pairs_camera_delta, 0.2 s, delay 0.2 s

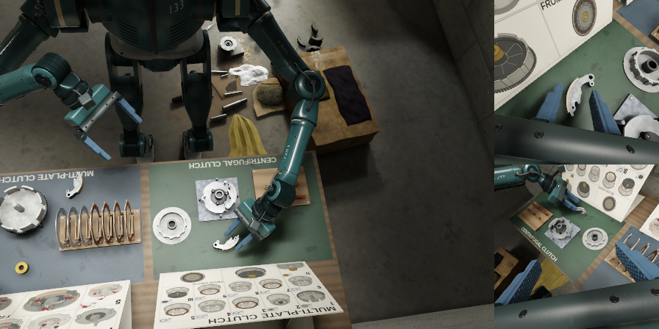R -304 -67 993, 55 64 54, -51 77 -39, 110. L -37 213 1174, -61 65 46, -64 -74 19, 40. Base. Camera 2036, 13 -37 -92

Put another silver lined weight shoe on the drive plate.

R: position x=+0 y=+0 z=+0 | L: position x=+0 y=+2 z=+2 rotation rx=-0.2 ry=+0.2 rz=+0.0
